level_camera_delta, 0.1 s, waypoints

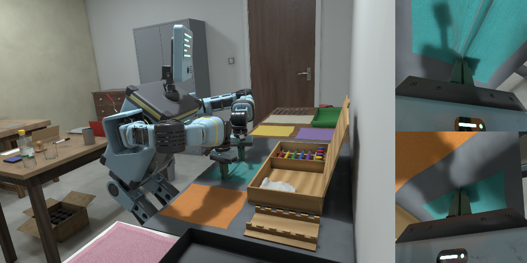R 71 482 1067, 0 100 0, -72 0 69, 2. L 173 482 1248, 1 100 -1, -96 1 28, 2. Base. Camera 495, -2 25 97, 100 9 0

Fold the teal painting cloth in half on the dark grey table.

R500503498500500502501 L501504501501500500502 B500500500
